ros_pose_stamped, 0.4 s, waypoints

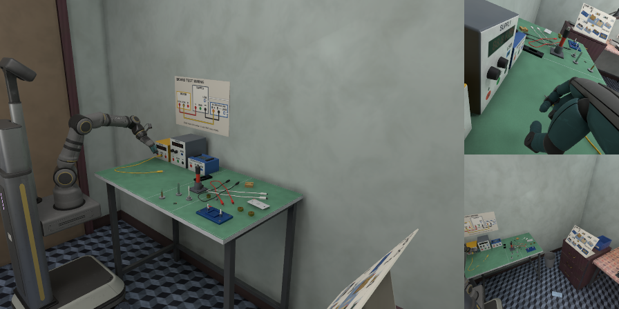R 518 -111 75, 38 -10 -92, -26 -97 0, 9, tips 14 24 91, 15 55 92, 6 37 62. Base. Camera -538 -1638 649, 71 64 -30, 67 -74 2
pose: {position: {x: 0.5177, y: -0.1115, z: 0.0752}, orientation: {x: 0.971, y: -0.128, z: 0.200, w: 0.027}}
gripper: {position: 0.0089}
thumb: {thumb_x: 0.0144, thumb_y: 0.0243, thumb_z: 0.0908}
index: {index_x: 0.0149, index_y: 0.0546, index_z: 0.0920}
middle: {middle_x: 0.0056, middle_y: 0.0369, middle_z: 0.0624}
base: {forward: 0.0000, left: 0.0000, turn_left: 0.000}

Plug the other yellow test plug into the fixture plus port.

pose: {position: {x: 0.4544, y: -0.1867, z: 0.0523}, orientation: {x: 0.938, y: -0.276, z: 0.201, w: 0.058}}
gripper: {position: 0.0088}
thumb: {thumb_x: 0.0146, thumb_y: 0.0237, thumb_z: 0.0907}
index: {index_x: 0.0148, index_y: 0.0545, index_z: 0.0920}
middle: {middle_x: 0.0056, middle_y: 0.0369, middle_z: 0.0626}
